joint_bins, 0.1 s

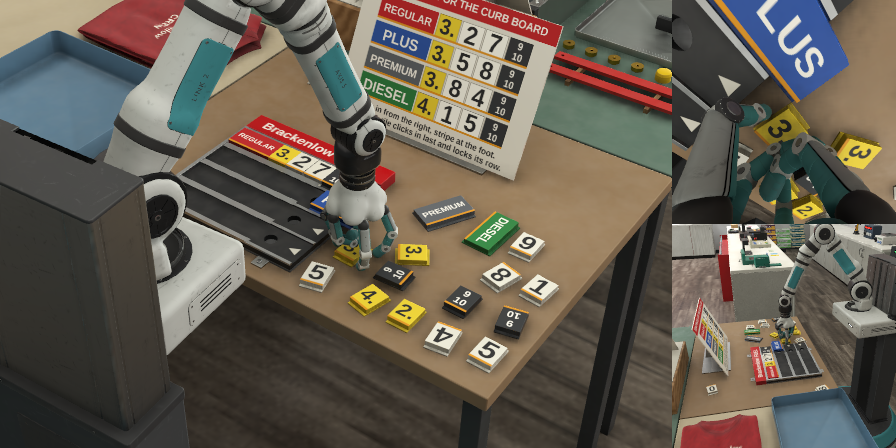R joints 18 29 127 2 24 77, 447 -126 16, 0 1 -100, -13 -99 -1, 60, tips 0 -38 147, -20 7 93, 22 31 147, -23 31 147, 13 4 121. Torso joints 665. Base. Camera -823 -895 1280, 65 42 -63, 54 -84 0

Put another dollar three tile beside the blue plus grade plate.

128 128 128 128 128 128 54 128 132 127 128 128 128 128 128 128 128 128 128 128 128 128 128 128 128 128
